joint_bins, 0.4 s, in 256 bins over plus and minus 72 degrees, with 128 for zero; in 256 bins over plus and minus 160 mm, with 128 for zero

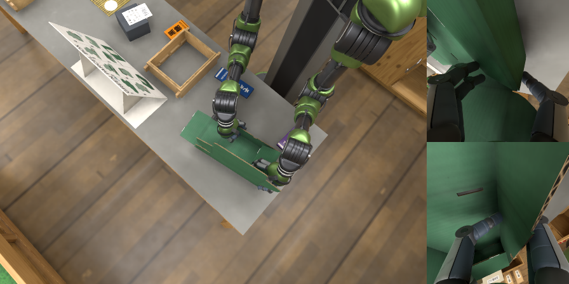R joints -43 15 95 10 -82 -152, 391 175 20, -43 22 -88, -85 -43 31, 0, tips 0 1 140, 12 13 145, -12 15 146. L joints 30 -8 129 -6 -89 -115, 442 365 65, 43 -33 -84, 12 94 -31, 64, tips 0 47 145, 12 -39 146, -12 -29 145. Torso joints 567. Base. Camera 727 406 1167, -19 -22 -96, -84 53 5

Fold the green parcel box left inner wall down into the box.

128 128 128 128 128 128 0 128 128 128 128 128 128 128 128 128 122 129 130 115 118 133 42 128 105 124 128 147 125 128 143 125 128 128 128 128
